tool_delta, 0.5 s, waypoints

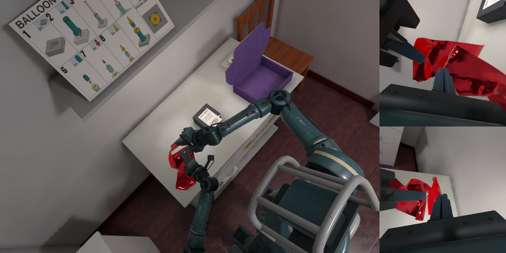R -247 970 397, -80 58 15, -46 -76 45, 2. L -245 1029 365, -63 21 75, 16 98 -14, 2. Base. Camera 1247, -18 88 43, 98 20 0

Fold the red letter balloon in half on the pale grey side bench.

R514539471513500506498 L502439481494500500498 B500500500
